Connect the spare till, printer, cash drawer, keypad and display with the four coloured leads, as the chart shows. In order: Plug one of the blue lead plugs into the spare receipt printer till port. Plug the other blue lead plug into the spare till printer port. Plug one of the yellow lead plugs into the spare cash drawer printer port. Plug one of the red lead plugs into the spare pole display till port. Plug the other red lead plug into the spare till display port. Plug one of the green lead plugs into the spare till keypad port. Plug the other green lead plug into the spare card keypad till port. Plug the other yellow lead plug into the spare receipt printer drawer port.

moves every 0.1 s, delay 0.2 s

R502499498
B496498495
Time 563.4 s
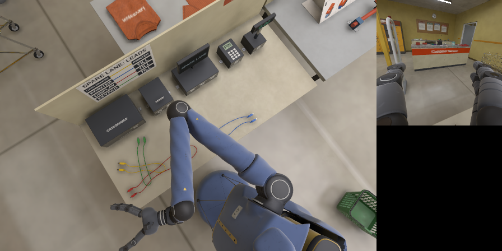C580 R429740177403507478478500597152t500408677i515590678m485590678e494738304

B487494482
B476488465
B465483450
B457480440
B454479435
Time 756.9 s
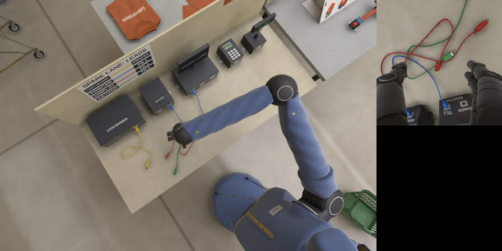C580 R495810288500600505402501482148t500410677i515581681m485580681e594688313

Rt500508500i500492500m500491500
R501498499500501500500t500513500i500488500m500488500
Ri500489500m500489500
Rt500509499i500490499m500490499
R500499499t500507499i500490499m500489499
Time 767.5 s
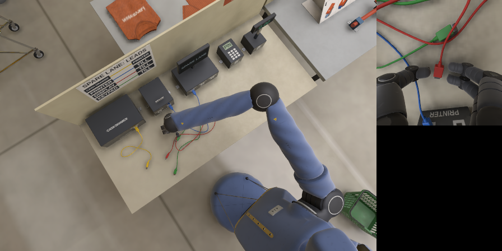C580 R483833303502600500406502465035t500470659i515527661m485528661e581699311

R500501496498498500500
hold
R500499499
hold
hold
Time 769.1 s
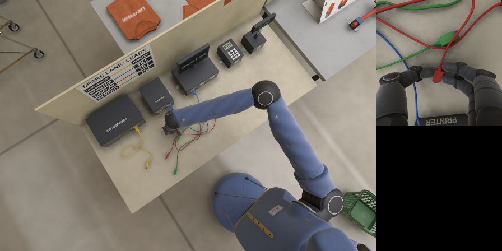C580 R484834301502600493408499461014t500479659i515515661m485516661e583701313

Rt500514493i500489494m500488494
Rt500518490i500486492m500485492
hold
Rt500517490
Ri500487493
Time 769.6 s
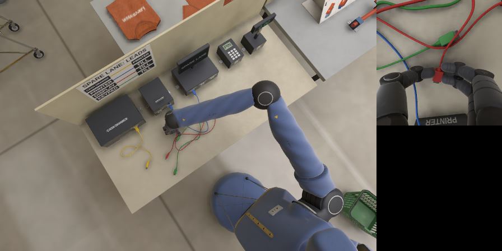C580 R484834301502600493408499461011t500480658i515512660m485515660e583701313

Rm500484492
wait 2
R501488498e501494498
R503478497e504487497
R505468495e509482498
R507462494501500501500e512479498
R512453495505500503500e521470499
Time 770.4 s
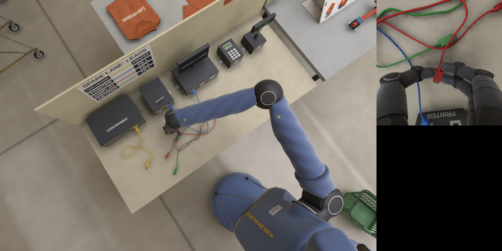C580 R485828300502600493408499461011t500480659i515512660m485515661e585697312

R519447495509499505500e530462498
R527444495513499508500e540457499
R533446497516499511500e547457499
R538448502517499512500e554460500
R542453506515499512500e559467502
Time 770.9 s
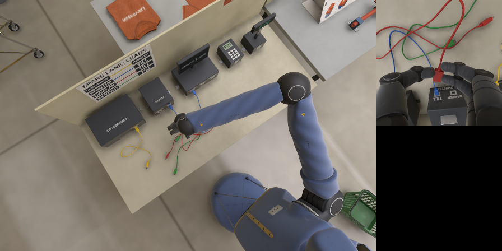C580 R495802299491599509409495459011t500480659i515512659m485515661e600678311

R546458511511499510500e565476506
R549462516507499509500e570485510
R551468520504499507500e576495514
R552473523501499506500e579504515
R551479525499499505500e580513515
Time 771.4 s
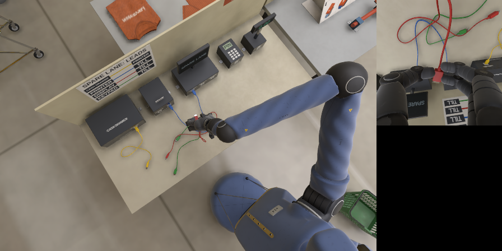C580 R519778305470591530412486455011t500480659i515512659m485515661e635661313

R551483527499499504500e579520513
R551488529499499503500e577526511
R550492530499499502500e574531508
R550498532499499501500e570535506
R551502534499499501500e568540504
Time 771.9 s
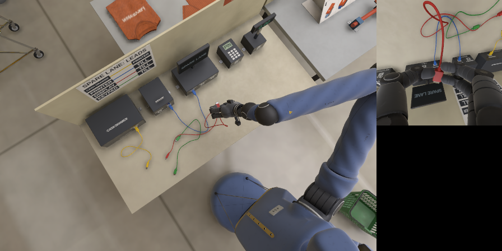C580 R547769321461588528415477454011t500480659i515512659m485515661e679668319

R551507535e564544502
R549511535e557545500
R547515537501500499500e552546498
R545516537e548546496
R544519536501500499500e541552497
